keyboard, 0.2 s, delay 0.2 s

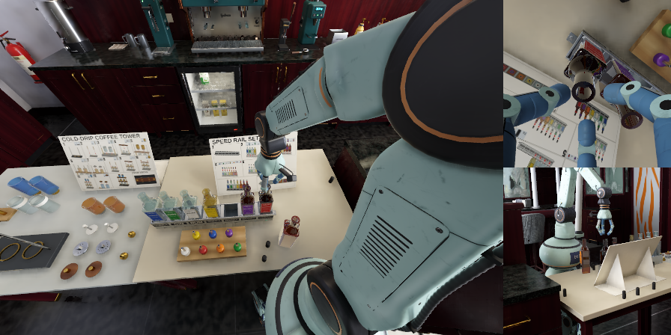R 58 509 348, 2 100 -1, -98 2 -17, 36, tips 0 -26 146, 22 13 146, -23 13 146. Base. Camera 1552, 0 78 63, 100 0 0

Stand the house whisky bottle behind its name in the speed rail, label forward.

B -16 24 -1.1
